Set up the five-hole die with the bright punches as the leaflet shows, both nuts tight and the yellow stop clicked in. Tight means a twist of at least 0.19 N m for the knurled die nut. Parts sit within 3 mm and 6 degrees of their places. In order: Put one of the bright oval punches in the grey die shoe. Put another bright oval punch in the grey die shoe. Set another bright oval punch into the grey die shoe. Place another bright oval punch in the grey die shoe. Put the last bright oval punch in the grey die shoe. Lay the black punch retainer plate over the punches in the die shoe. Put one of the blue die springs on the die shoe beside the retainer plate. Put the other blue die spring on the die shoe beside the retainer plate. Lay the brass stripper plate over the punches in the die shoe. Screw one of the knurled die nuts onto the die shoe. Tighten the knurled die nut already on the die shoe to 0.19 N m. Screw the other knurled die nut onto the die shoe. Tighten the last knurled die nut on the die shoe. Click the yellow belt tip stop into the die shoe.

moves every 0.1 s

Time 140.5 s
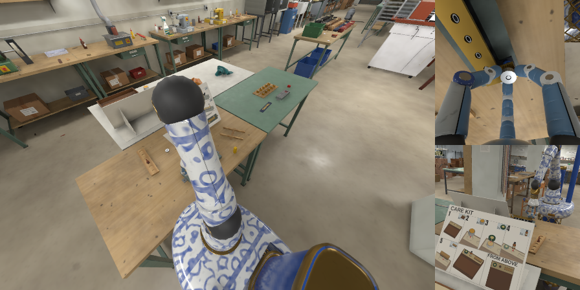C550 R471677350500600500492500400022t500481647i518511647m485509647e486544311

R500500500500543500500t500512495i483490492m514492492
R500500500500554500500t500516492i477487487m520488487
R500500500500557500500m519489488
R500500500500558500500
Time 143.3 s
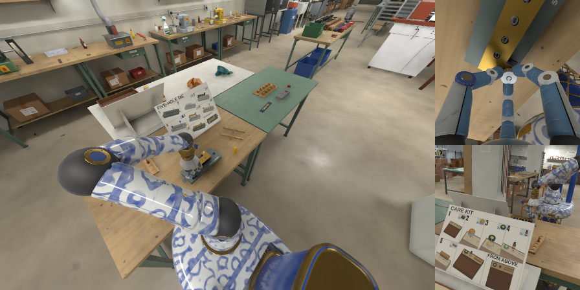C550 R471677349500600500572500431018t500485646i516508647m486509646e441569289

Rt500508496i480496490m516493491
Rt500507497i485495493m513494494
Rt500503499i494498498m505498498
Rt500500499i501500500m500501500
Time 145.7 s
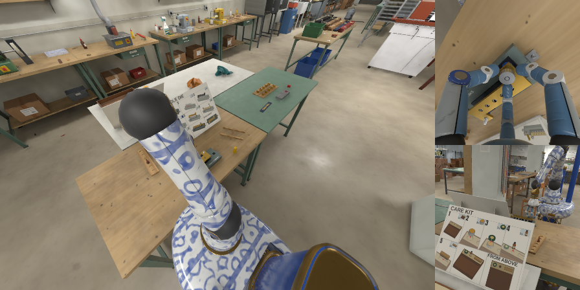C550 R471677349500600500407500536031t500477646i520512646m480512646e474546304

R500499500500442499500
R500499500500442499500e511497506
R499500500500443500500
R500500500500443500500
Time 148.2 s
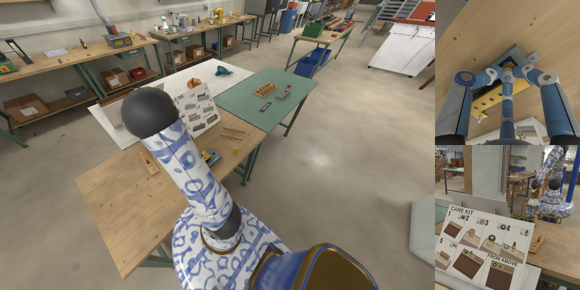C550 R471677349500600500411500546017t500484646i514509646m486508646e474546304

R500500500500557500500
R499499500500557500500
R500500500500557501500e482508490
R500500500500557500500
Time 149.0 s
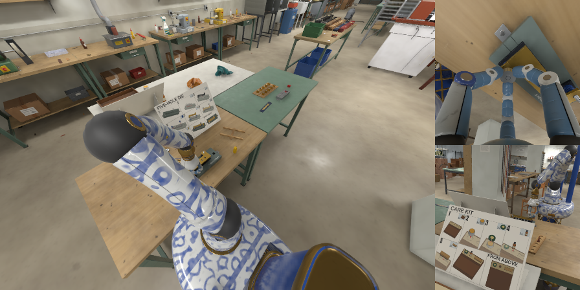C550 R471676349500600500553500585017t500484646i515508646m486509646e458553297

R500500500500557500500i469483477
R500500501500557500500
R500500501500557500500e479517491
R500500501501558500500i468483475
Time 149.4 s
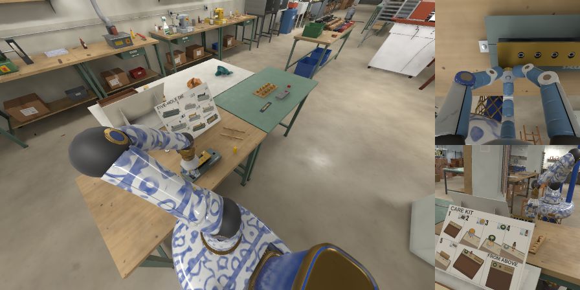C550 R471677349500600499598500519017t500484646i516508646m487510646e449560293

R500500501501554500500
R501500500500535500500i466487475m528480477
Ri465491476m525476477
R501499500500502500500i464494477m523474478
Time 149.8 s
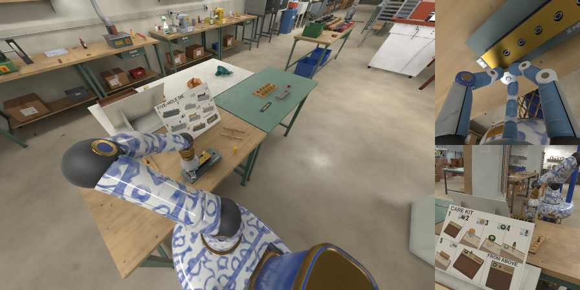C550 R471677349500600500595500467016t500485645i516501645m492516645e445564290

hold
R501499499500503500500t501523486i464496477m522472478
R501499499500519500500t501523486i463497477e493508496
R501499499500537500500t501524485i463498476m522471477
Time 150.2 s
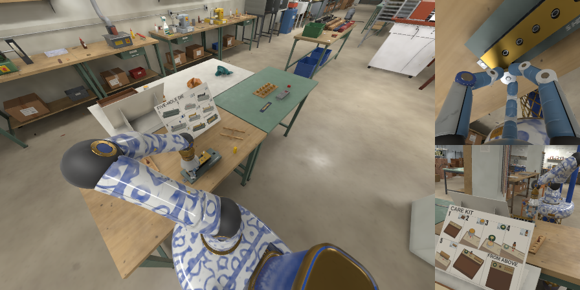C550 R471677349500600500591500458016t500485645i516501645m491515645e444565290

R501499499500546500500
R501499499500545500500t501524485i462499476m521470477
R501499499500530500500t501523485i462501476m520469477
Rt501524485m520468477
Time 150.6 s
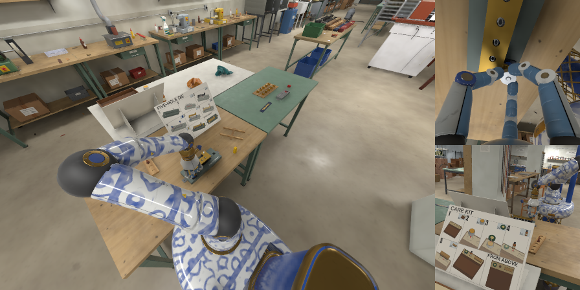C550 R471677349500600500554501416016t500485645i516501645m491516645e440570288

Rt501523486i461502477m519466477
Rt502523486i461503477
R501499498499504500500t502523485i461504476m518465476e497504498
R500499498499520500500t502523485i460505476m518464476e493509496
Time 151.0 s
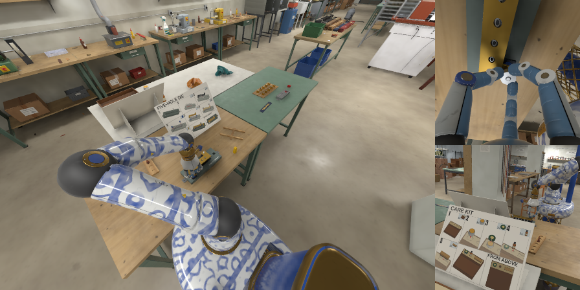C550 R471677349500600500551500414016t500485645i516501645m491515645e440571288

R500499498500535500500t502524486
R500499498500529500500t502524486m518463476
Rt502524485m518462475
Rt502524485i461506477m517461475
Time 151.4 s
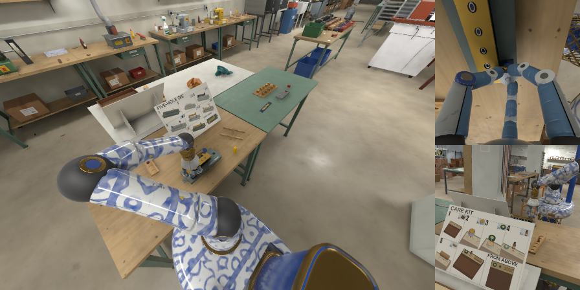C550 R471677349500600500520500402016t500485645i514500644m490516645e437574287

Rt502525484i463507478
Rt502519489i472506485m522470478
Rt501507497i490501496m507489495
Rt500499500i501500500m501500500
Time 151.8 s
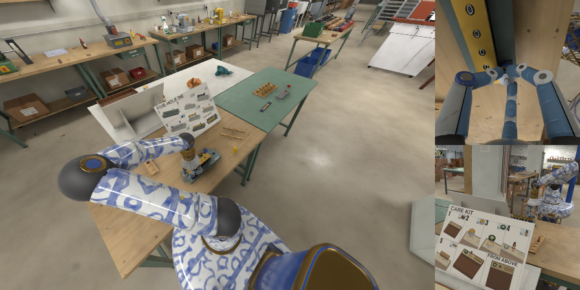C550 R472677349500600500519500402016t500484646i513499644m489516646e437574288

R496499498500499500500t500499500i501501500m499500500
R497500499500495500500t500499499i500502499m498500500
R498500499500479500500t500499499i499503499m497500500
R499500499500461500500t500497499i500504499m495502500
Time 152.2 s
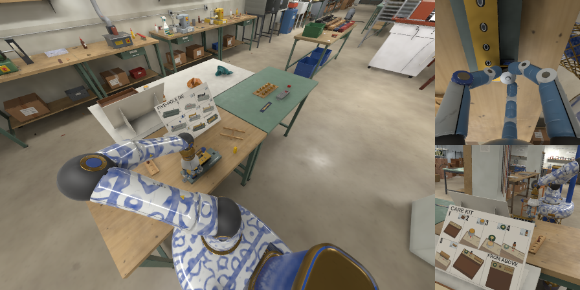C550 R471677349500600500530500405022t500482645i518500645m488517646e438573288

R500500499500450500500t500497500m497502500e510486503
R500499499500447499500t500499500i499502499m498501500
R500500499500448499500i498501499
R500500500500448500500
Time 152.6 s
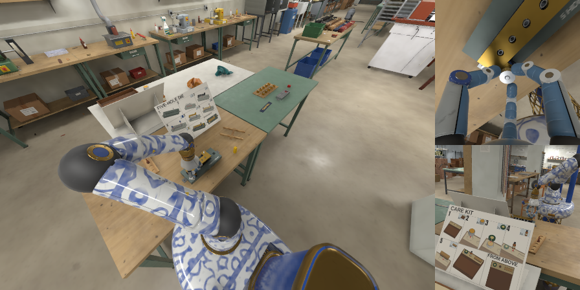C550 R471677349500600500590500457026t500480645i518505644m485518646e443566289

R500500500500448500500i498499499e514484508
R499499500500448500500i498498499
R500499499500448500500i498498499
R500500500500447500500i498497499
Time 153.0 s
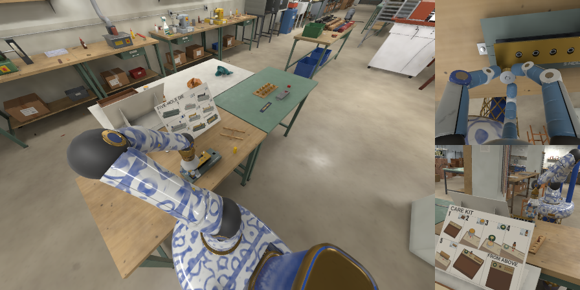C550 R471677349500600500595500531026t500480645i518505644m485518646e450560293

R500500500500447500500i497497499e517487507
R499499499500448499500i497496498
R500499499500448499500i497497499
R501500500499448500500
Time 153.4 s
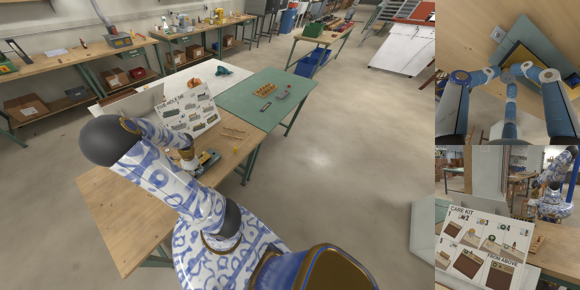C550 R471677349500600501548499588026t500480645i518503644m485518646e457554296

R500500500499448500500
R500500499500448500500e517490508
R500499499500448500500i496499498
R500499500500448500500
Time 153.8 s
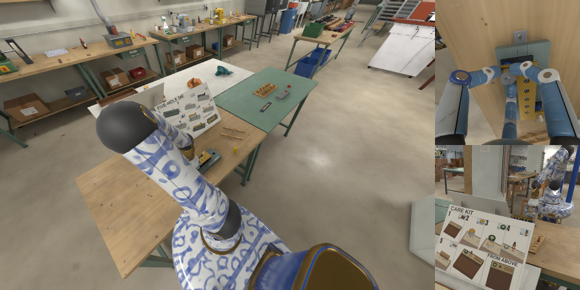C550 R471677349500600500475500597025t500480645i517502644m485518646e465550300

R501500500500448500500
R501500500500452500500
R500499500500469500500
R500499501500488500500
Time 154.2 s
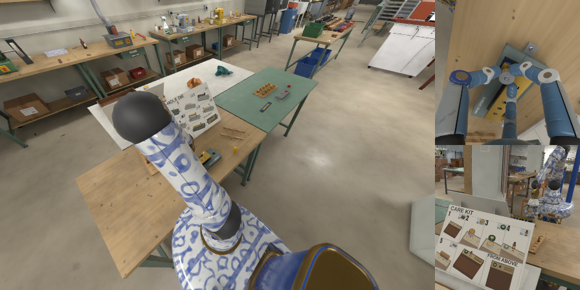C550 R471677349500600500428499569024t500480645i517502644m485518646e471547303

R501500500
Ri498499499
Rt500499502i500508503m497493501
Rt500502502i501508503m499491501
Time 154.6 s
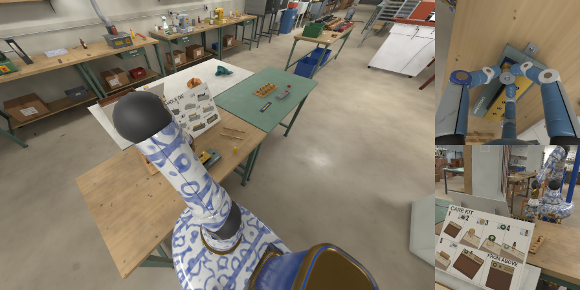C550 R471677349500600500428500569025t500479646i517506645m483514646e471547303

Ri501507502
Rt500505500m503496500
R500500500500501500500t500506499i501501500m504497500
R501500501t500502499m500499500
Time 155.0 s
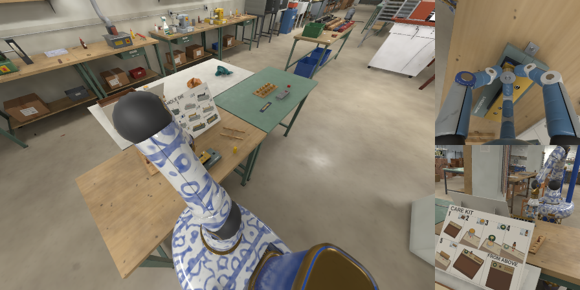C550 R471677349500600500428500570022t500482647i518510646m484510647e471547303

R500500501500503500500t500511495i487493494m512492493
R500500501500516500500t500521488i475486485m524485483e491503497
R500500500500530500500t500524486i473484482m527483480
R500499500500538500500t500524485i472486481m527482479
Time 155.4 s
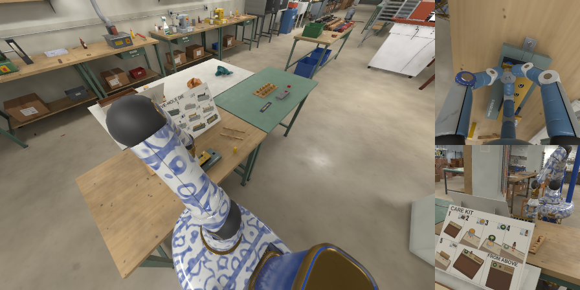C550 R471677349500600500451500587017t500485646i517505645m488511645e469548302

R500499500500540500500t500518490i477492487m520484485
R500499501500540500500i476496488m518481486
R499499501500538500500t500520489i471497485m518476484
R499499501500525500500t500523487i467496481m519472481
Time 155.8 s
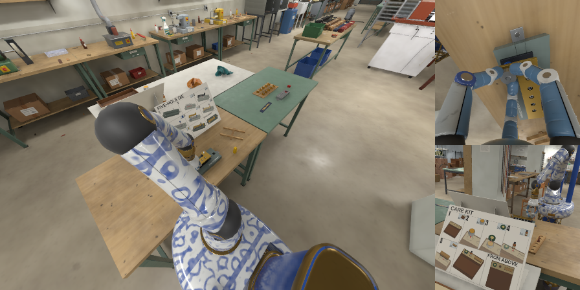C550 R471677349500600500503500600017t500484646i516502644m491516645e464550300

Rt500526484i465495478m520469477
Ri470496481m521468476
Ri470498482m520467476
R503499500500503500500m520466475e498501497
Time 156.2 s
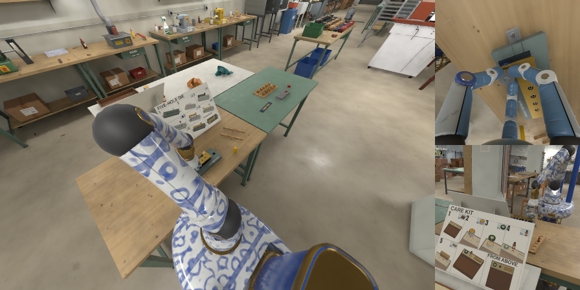C550 R471677349500600500507500600015t500484646i513502644m491515645e463551299

R503499500500519500500i471499482m519465475e492504495
R503499500500537500500
R504499499500546500500t501526484i471500483m518463475
R504499499501546500500t501526484i472502484m516461475e484510490
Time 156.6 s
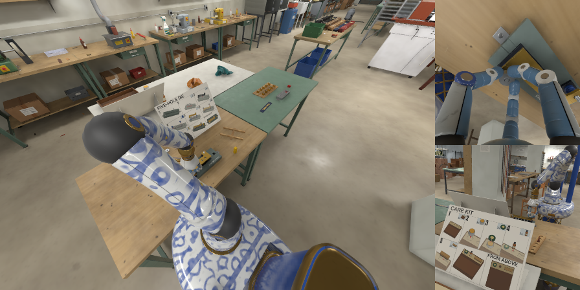C550 R471677349499600500554501584014t500484646i513500643m497517643e458554297

R504498499501530500500t501526484i472504485m513459475
R506499497500512499500t500524485i476493483m513477485
Rt500522486m508481489
hold
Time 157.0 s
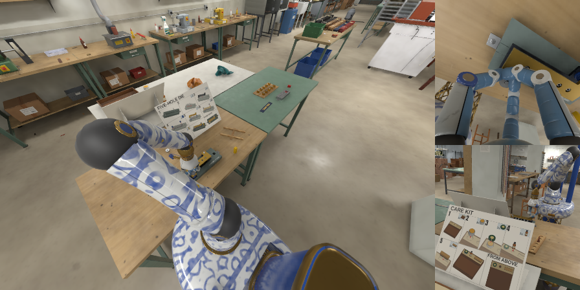C550 R470677350499600500569500572005t500489644i506492637m509507635e455556295

R508499497500503499500t500523486i479498487m506484492
R508499499500519500500i480500489
R507500500499536500500
R506500500500546499500t500525485i478500488m507486491
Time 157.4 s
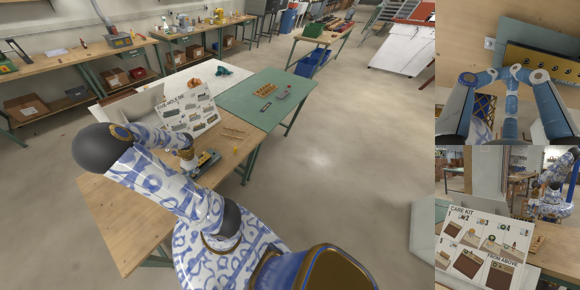C550 R470677349499600500589501545006t500488645i507490638m509504635e453557294

R506501501500545499500t500527483i476500486m508486490e482516493
R506501501500529499500t500528484m509486490
R506501502500512499500i474499484
Rt500527483m510485488
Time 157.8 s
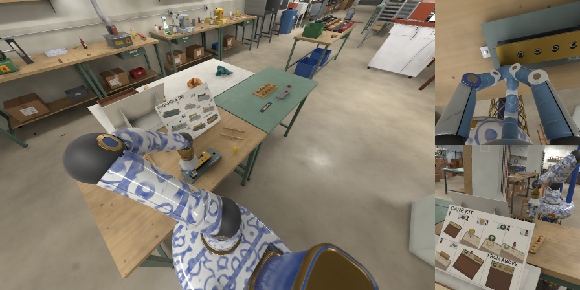C550 R470676349499600500599501511005t500490646i508490641m509504636e449561291

Rt500527482i473498482
Ri475497482m511487488
Rt500517489i482501488m503492495
R508500503t500499497i499511499m486502505
R508499503t500486501i513519505m472510510
Rt500485501i515520506m472511510
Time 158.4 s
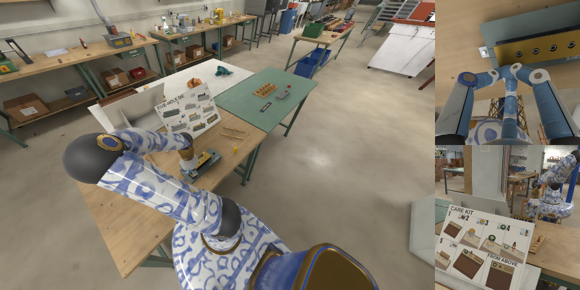C550 R471676349500600500599500511006t500484646i510492640m503504638e449561291

Rt500487501i516522508m473512510
Rt500494500i507512503m473512509
Rt500499500i502505501m473512509
Rt500502500i499501500m475510508
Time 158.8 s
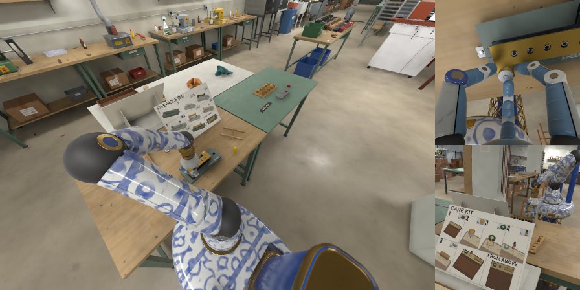C550 R471675350500600501599500511029t500473646i523513647m489508641e448561291

Rm474511509
Rm473511509
Rm472512509
Rm470513509
Rm469514509
Rm468514509
R501505496m466515509
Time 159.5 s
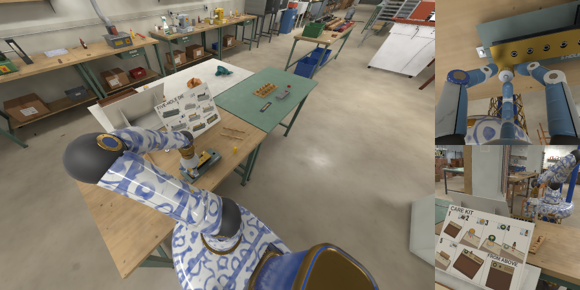C550 R471675350500600500599500511030t500475647i522513647m484510643e448561291

R501502496m465515509
R501499496m465515508
R501494499m509496498
R501495500m523490496
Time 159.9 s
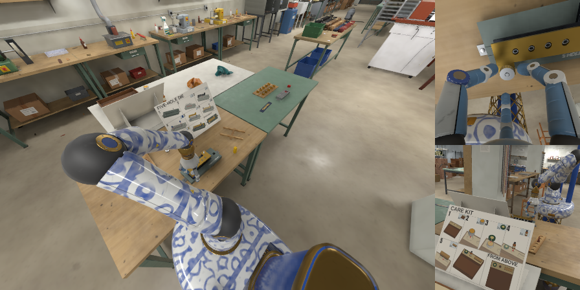C550 R471674349500600500599500511052t500475647i522513647m454522651e449560290

R500497500m523490496
Rm513495497
Rm506498498
hold
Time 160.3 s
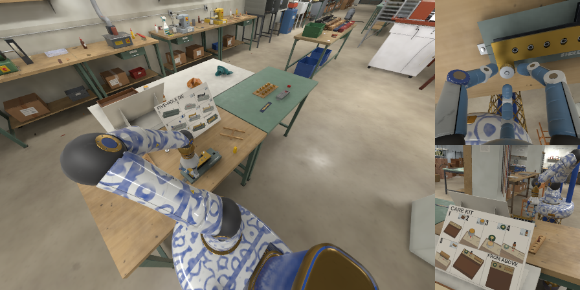C550 R471673349500600500599500511035t500475647i522513647m477513647e449560290

R500501500
R499504500
R499507500500500501500
R499508500
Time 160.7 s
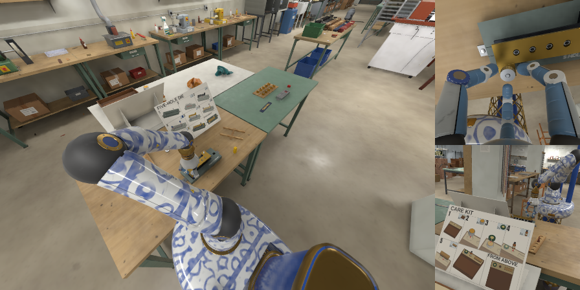C550 R471675349500600500599500511035t500475647i522513647m478513647e449560291

R501507500
R500504499
hold
R500500500
hold
